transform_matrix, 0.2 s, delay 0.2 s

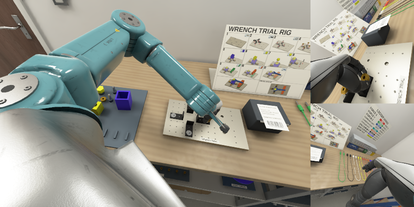R 537 -279 345, 1 1 -100, 100 0 1, 96, tips 15 -12 123, 21 106 124, 4 106 125. L 480 170 42, 4 1 -100, -99 -12 -4, 19, tips 16 -29 124, 24 -64 125, 6 -63 125. Base. Head 50 50. Camera 104 59 519, 42 49 -76, 76 -65 0
right matrix: 0.002 1.000 0.006 0.537 1.000 -0.002 0.007 -0.279 0.007 0.006 -1.000 0.345; gripper: 0.096; thumb: 0.015 -0.012 0.123; index: 0.021 0.106 0.124; middle: 0.004 0.106 0.125
left matrix: 0.119 -0.992 0.043 0.480 -0.993 -0.119 0.011 0.170 -0.006 -0.044 -0.999 0.042; gripper: 0.019; thumb: 0.016 -0.029 0.124; index: 0.024 -0.064 0.125; middle: 0.006 -0.063 0.125
base: 0.000 0.000 0.000
head: 0.868 0.867

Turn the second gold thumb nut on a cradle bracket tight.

right matrix: 0.003 1.000 0.005 0.537 1.000 -0.003 0.006 -0.279 0.006 0.005 -1.000 0.344
left matrix: -0.660 -0.750 0.027 0.479 -0.751 0.660 -0.030 0.169 0.005 -0.040 -0.999 0.040; gripper: 0.004; thumb: 0.017 -0.053 0.115; index: 0.022 -0.054 0.122; middle: 0.006 -0.051 0.120
head: 0.866 0.866
